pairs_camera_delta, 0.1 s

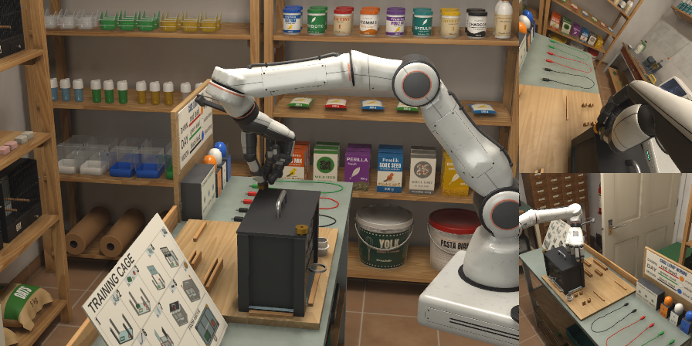R 10 12 1939, 1 94 33, 70 -24 67, 3, tips 17 57 173, 33 81 176, 8 82 175, -14 59 85, -30 58 77. Base. Camera 889, -1 -95 -32

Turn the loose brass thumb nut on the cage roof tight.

position x=-1 y=-1 z=+1 rotation rx=-0.1 ry=-0.1 rz=+0.1 grip=+30 thumb thumb_x=+5 thumb_y=-20 thumb_z=+4 index index_x=+1 index_y=+13 index_z=+3 middle middle_x=+1 middle_y=+11 middle_z=+3 ring ring_x=+0 ring_y=-1 ring_z=+8 little little_x=+1 little_y=-2 little_z=+6 | base forward=+0 left=+0 turn_left=+0.0
